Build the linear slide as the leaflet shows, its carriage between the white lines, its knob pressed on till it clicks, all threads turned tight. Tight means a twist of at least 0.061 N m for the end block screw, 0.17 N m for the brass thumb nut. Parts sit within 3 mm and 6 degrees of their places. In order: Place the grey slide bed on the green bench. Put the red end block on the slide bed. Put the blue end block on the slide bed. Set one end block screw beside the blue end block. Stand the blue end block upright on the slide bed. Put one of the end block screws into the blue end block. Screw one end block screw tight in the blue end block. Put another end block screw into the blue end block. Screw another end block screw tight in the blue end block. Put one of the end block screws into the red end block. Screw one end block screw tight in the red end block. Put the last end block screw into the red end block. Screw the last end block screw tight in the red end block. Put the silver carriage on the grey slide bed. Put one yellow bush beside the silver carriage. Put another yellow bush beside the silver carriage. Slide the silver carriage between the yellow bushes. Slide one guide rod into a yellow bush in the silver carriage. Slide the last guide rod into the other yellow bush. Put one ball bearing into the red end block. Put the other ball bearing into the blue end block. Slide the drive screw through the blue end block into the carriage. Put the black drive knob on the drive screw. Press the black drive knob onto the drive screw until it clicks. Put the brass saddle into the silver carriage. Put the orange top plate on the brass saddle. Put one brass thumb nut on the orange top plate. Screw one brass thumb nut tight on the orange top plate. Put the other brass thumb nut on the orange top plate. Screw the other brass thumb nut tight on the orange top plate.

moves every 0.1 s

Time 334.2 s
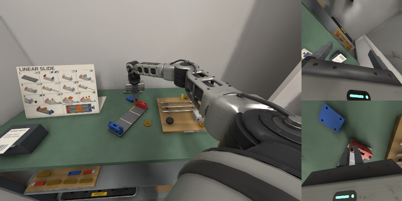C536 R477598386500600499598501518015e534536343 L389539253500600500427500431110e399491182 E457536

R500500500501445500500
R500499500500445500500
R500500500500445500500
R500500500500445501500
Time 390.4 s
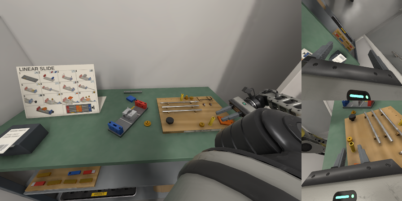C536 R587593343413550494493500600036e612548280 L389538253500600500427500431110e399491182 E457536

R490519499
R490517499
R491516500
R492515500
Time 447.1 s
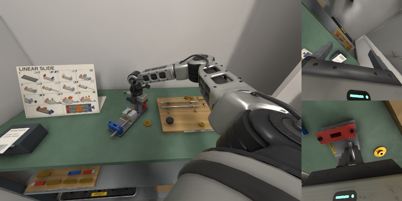C536 R482605368500600500586500450009e547530343 L389538253500600500427500431110e399490182 E457536

hold
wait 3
R501500501
R502499502
R503499504
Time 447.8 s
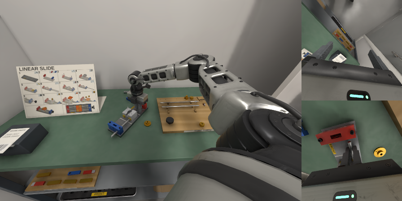C536 R482605368500600500586500450009e547530343 L389538253500600500427500431110e399490182 E457536

R503499505
R503499505
R502499505
R502499505
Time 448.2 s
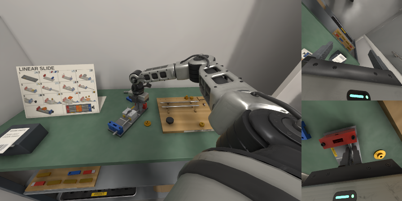C536 R484605371500600500586500450009e547530343 L389538253500600500427500431110e399490182 E457536

R502499504
R503500504
R503500505
R503500505
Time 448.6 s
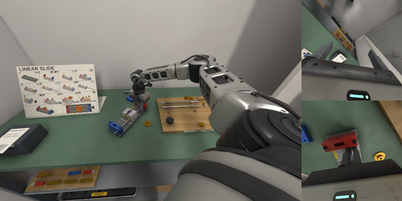C536 R485605373500600501586500450009e548531343 L389538253500600500427500431110e399490182 E457536

R503500505
R503500505
R503500505
R502500504
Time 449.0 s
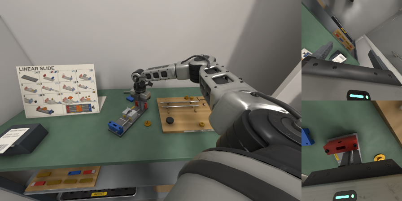C536 R486605375500600500587500450009e548531343 L389538253500600500427500431110e399490182 E457536

hold
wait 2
R500500500
hold
hold
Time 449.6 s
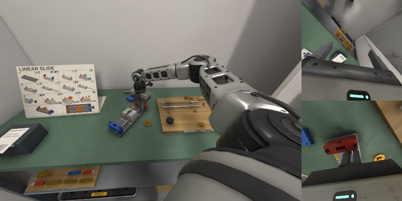C536 R486605374500600500586500450009e548531343 L389538253500600500427500431110e399490182 E457536

hold
R500500501500500500510
hold
hold
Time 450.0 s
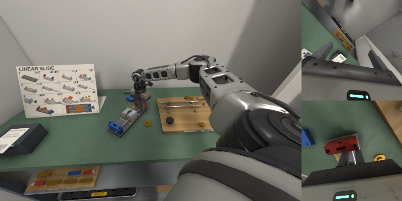C536 R486605375500600500586500450019e548531343 L389538253500600500427500431110e399490182 E457536

hold
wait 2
R501492501
R501484501
R501480501
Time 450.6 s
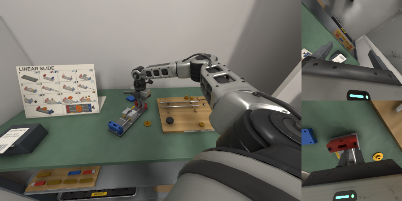C536 R486601375500600500587500450019e548530343 L389538253500600500427500431110e399490182 E457536

R503480501500498500511
R511482501500489500500
R521484502500479500500
R530490501500471500500
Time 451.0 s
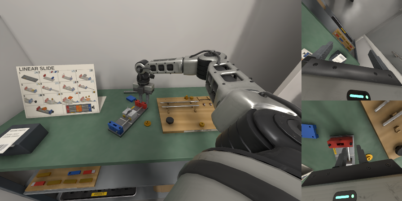C536 R492593375500600500595501470030e554527342 L389538253500600500427500431110e399490182 E457536

R535494501500468500500
R537497501500467500500
R537498501500467500500
R537499502500467499500
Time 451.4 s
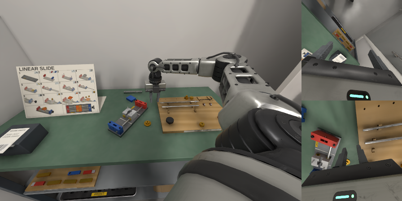C536 R509592376499600500598501519030e568529338 L389538253500600500427500431110e399490182 E457536

R537500502500467499500
R537500501500467500500
R537500501500467500500
R537501502500467500500
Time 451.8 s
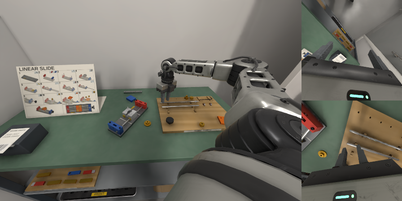C536 R525592377500600500577500564030e580531332 L389538253500600500427500431110e399490182 E457536

R537502502499467500500
R537502501500467500500
R537502501500467500500
R537503501500467499500
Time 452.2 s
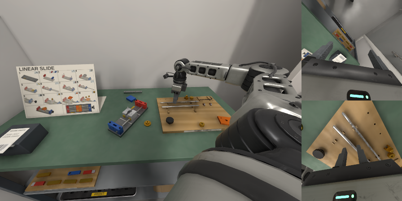C536 R541593377499600500537500593030e589533325 L389538253500600500427500431110e399490182 E457536

R537504502500467499500
R533506501500469500500
R527508501500474500500
R516506501500484500500
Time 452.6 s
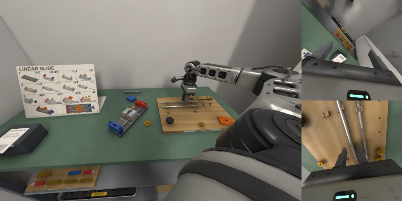C536 R554596378500600500496500600030e595535319 L389538253500600500427500431110e399490182 E457536

hold
hold
hold
hold
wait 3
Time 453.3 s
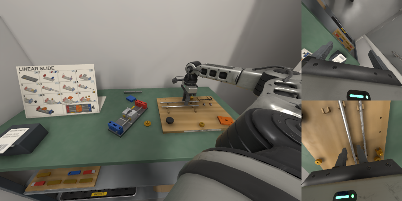C536 R555596378500600500493500600030e596535319 L389538253500600500427500431110e399490182 E457536

R499511499
R499521499
R500520499
R500514500
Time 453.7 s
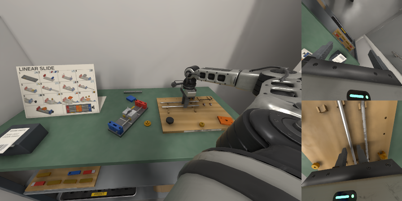C536 R555602378500600500493500600030e595535319 L389538253500600500427500431110e399490182 E457536

R500507500
R500502500
hold
R500500500500501500470
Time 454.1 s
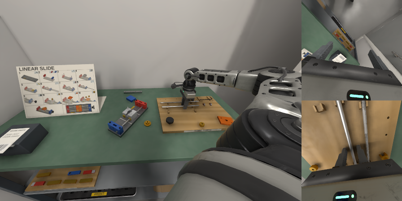C536 R554604378500600500493500600030e595535320 L389538253500600500427500431110e399490182 E457536

hold
hold
hold
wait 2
R499491499500501500500
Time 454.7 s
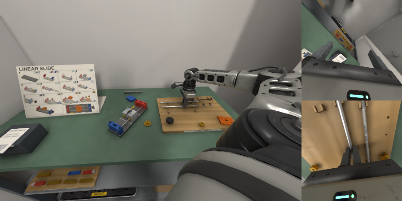C536 R554604378500600500494500600009e595535320 L389538253500600500427500431110e399490182 E457536

R497481497500503500500
R486475487501510500500
R475475475500516500500
R467479469500519500500
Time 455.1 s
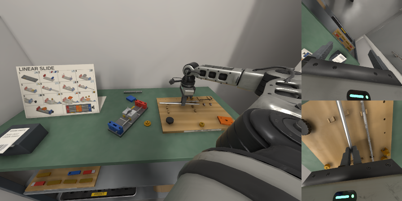C536 R549595372500600500508500600009e596535318 L389538253500600500427500431110e399490182 E457536

R463485466500520500500
R460489465499520500500
R460491466499521500500
R459494466500521500500
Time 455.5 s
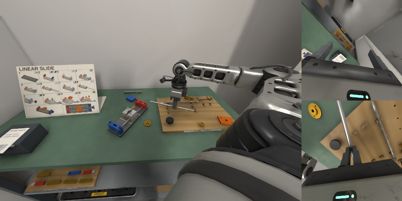C536 R532589357501600500538499592009e594534321 L389538253500600500427500431110e399490182 E457536

R458495466500520501500
R458496467499520501500
R458496468499521501500e473493522 Le500500500
R457497468500521500500
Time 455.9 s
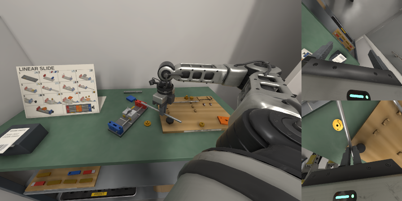C536 R514588342500600500565500576009e584532329 L389538253500600500427500431110e399490182 E457536

R457497469500520500500
R457499469500520501500
R456499470500521501500
R456500470500521500500
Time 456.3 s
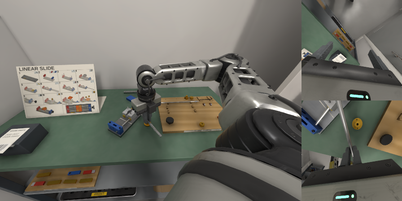C536 R495587329500600501585499553009e566529339 L389538253500600500427499431110e399490182 E457536

R456500471500520500500e448491514
R455501472500520501500
R455502472500521501500
R455503473500521501500
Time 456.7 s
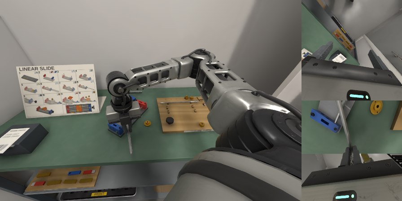C536 R475588316501600501597499525009e541527343 L389538253500600500427500431110e399490182 E457536

R454503474500520501500
R453504475500520500500
R453506475500520500500e447499487
R453508477500520501500
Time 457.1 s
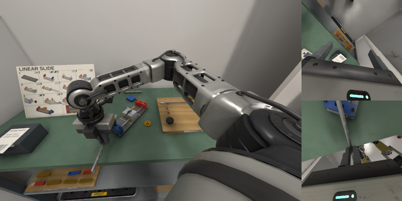C536 R455590305501600500600499494009e517527339 L389538253500600500427499431110e399490182 E457536

R453510479500521501500
R453514483500521501500
R456519488501520501500
R469527500501518500500
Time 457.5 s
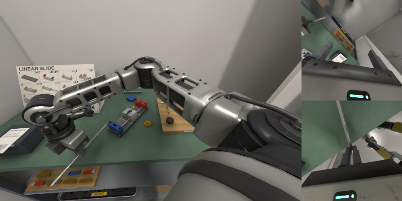C536 R434596297501600500593500464009e497531330 L389538253500600500427500431110e399490182 E457536

R484530510500516501500
R495520510500510501500
R499507505
hold
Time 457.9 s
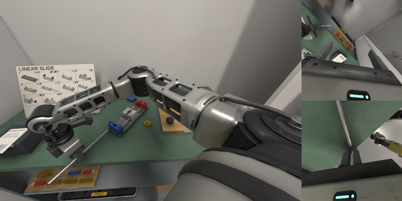C536 R430605299500600500587500450009e494536328 L389538253500600500427500431110e399490182 E457536

hold
hold
hold
R501499501
hold
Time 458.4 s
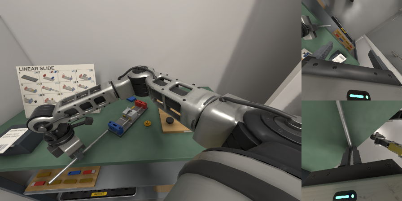C536 R430605300500600501587500450009e495536328 L389538253500600500427500431110e399490182 E457536

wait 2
R501499501
R502499503500501500500
R503499504
R503500505
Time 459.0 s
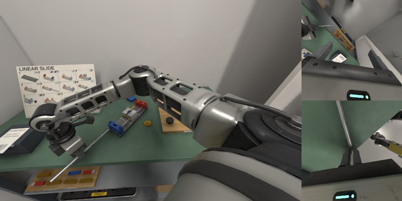C536 R431605301500600500586500449009e496535329 L389538253500600500427500431110e399490182 E457536

R503500505
R503500504
R502499503
R502499504
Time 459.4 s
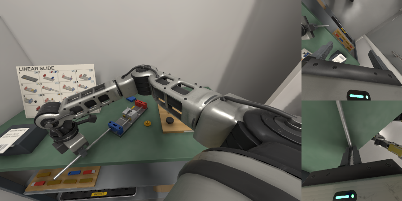C536 R432605303500600500586500450009e497535330 L389538253500600500427500431110e399490182 E457536

R502499504
R503500504
R502500503
hold
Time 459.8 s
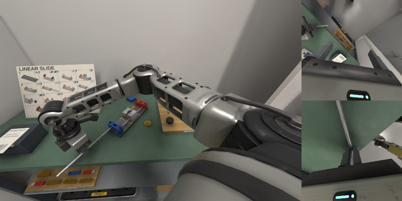C536 R433605304500600501586500450009e498535330 L389538253500600500427500431110e399490182 E457536

hold
R505499509
R511499518
R513500522
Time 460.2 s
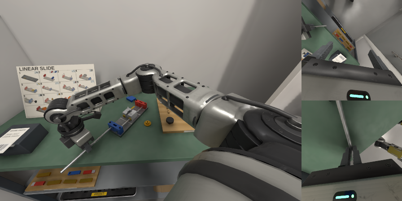C536 R435605308500600500586500449009e501535333 L389538253500600500427500431110e399490182 E457536

R513500522
R513499521
R512500521
R510500518
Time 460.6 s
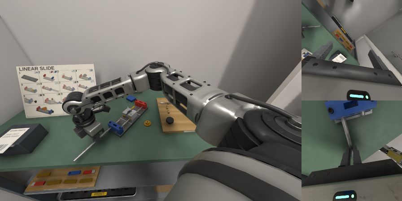C536 R441605318500600500586500450009e509535336 L389538253500600500427500431110e399490182 E457536

R509500515
R507499510
R504499507
R503500505
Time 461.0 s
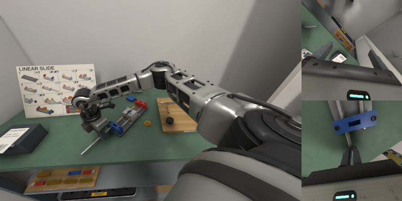C536 R444604323500600500586500450009e512535338 L389538253500600500427500431110e399490182 E457536

R503500505
R503500505
R504499507
R506499510
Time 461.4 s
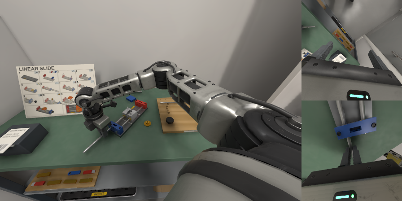C536 R445605325500600500586500450009e514535339 L389538253500600500427500431110e399490182 E457536

R508499513
R508500513
R507500511
R504500506
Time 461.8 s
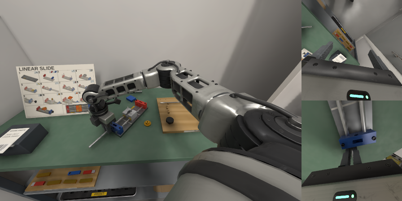C536 R448605330500600500586500450009e518535340 L389538253500600500427500431110e399490182 E457536

hold
hold
hold
hold
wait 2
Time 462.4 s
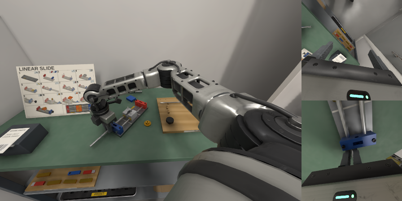C536 R449605331500600500586500450009e518535340 L389538253500600500427500431110e399490182 E457536

hold
R500500500500500500511
hold
hold
hold
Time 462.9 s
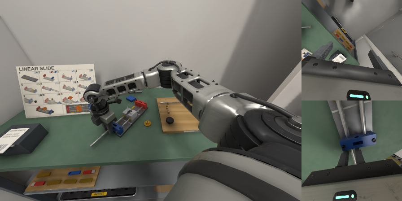C536 R449605331500600500586500450020e518535340 L389538253500600500427500431110e399490182 E457536

R496500493
R490500483
R485501474e481497494
R482501470
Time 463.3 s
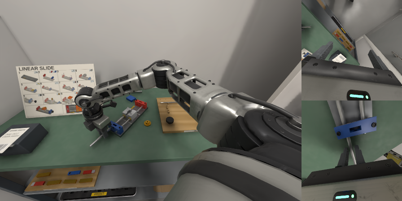C536 R444604323500600500586500450020e514534339 L389538253500600500427500431110e399490182 E457536

R482500469499500500500
R482500470
R483501471
R483500472
